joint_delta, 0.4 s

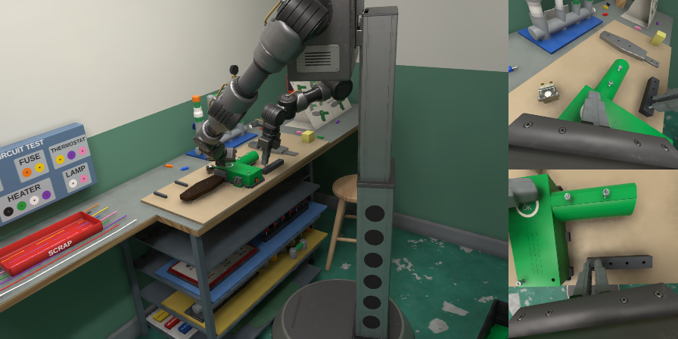R joints -7 27 -37 108 -21 -76 78, 323 -215 65, 25 -5 -97, -24 -97 -1, 8. L joints 43 -10 -88 32 -26 16 28, 468 -184 79, 2 -80 -60, -100 -2 -1, 0. Torso joints 945. Base. Camera -134 1411 797, 27 -87 -41, -96 -26 -8

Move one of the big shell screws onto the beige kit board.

R518509463473529518503514 L499490492477497504501500 B500500500
